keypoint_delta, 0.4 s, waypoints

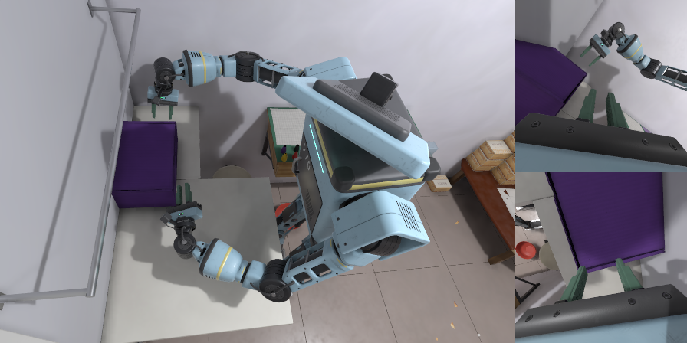R -266 955 892, -13 98 -13, -98 -15 -11, 53. L -134 950 553, -16 -7 98, 89 -45 11, 20. Base. Camera 1139, 11 82 56, 99 -13 0

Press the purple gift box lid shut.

R503514550474498480491490482 L500500501500501500500501500 B500500500
